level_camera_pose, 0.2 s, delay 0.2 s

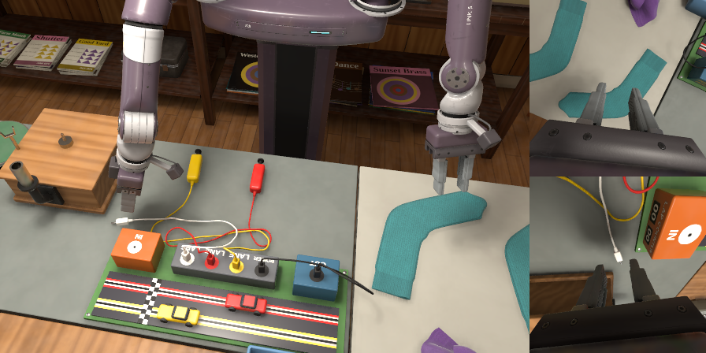R -307 800 583, -29 95 -7, 5 -6 -100, 37. L 363 685 532, 10 92 -39, -99 7 -9, 36. Base. Camera 891, 0 78 63, 100 0 0
R423700396471595493505494400037 L591671383510592461401507491036 B500500500

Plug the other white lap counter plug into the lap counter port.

R419708395463593494518500402037
